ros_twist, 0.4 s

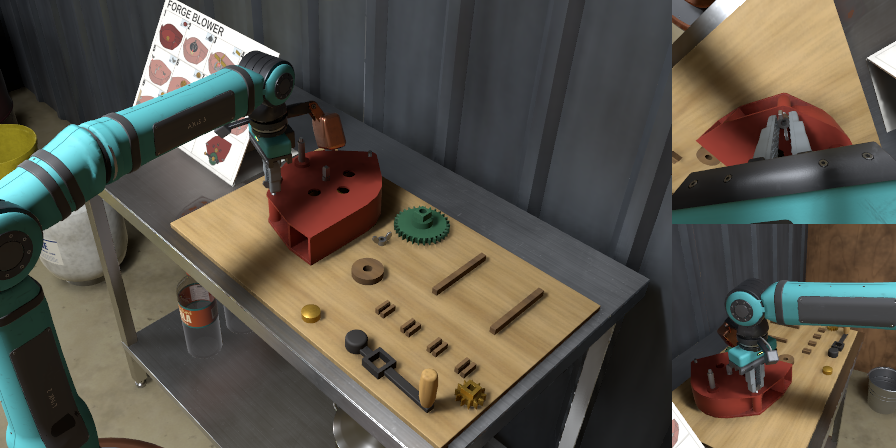R 574 183 108, 0 -1 -100, 15 99 -1, 16. Base. Camera 47 -880 959, 42 66 -63, 84 -54 0

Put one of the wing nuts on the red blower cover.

twist: {linear: {x: 0.001, y: 0.000, z: -0.006}, angular: {x: 0.00, y: 0.00, z: 0.00}}
gripper: {position: 0.000}
cmd_vel: {linear: {x: 0.000, y: 0.000}, angular: {z: 0.000}}
